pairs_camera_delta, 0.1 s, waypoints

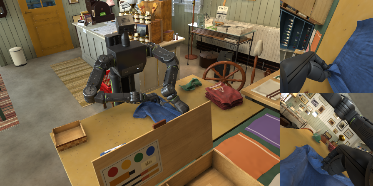R 124 63 1535, 53 59 60, 74 -67 0, 0, tips 13 34 104, 19 42 106, 3 40 106, -10 38 102, -23 40 92. L 287 150 1368, 40 67 63, -51 -41 76, 0, tips 11 -33 104, 19 -42 105, 2 -43 106, -10 -39 102, -23 -39 92. Base. Camera 888, -8 -85 -52

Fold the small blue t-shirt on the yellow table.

R: position x=+0 y=+2 z=+1 rotation rx=+0.2 ry=+0.1 rz=-0.2 grip=+1 thumb thumb_x=+6 thumb_y=+37 thumb_z=-24 index index_x=-4 index_y=-25 index_z=-14 middle middle_x=+2 middle_y=-13 middle_z=-8 ring ring_x=+0 ring_y=+1 ring_z=+0 little little_x=+0 little_y=+0 little_z=+0 | L: position x=+0 y=+1 z=+0 rotation rx=+0.2 ry=+0.2 rz=-0.3 grip=+1 thumb thumb_x=+8 thumb_y=-38 thumb_z=-26 index index_x=-5 index_y=+25 index_z=-14 middle middle_x=+3 middle_y=+12 middle_z=-7 little little_x=+0 little_y=+0 little_z=+0 | base forward=+0 left=+0 turn_left=+0.0
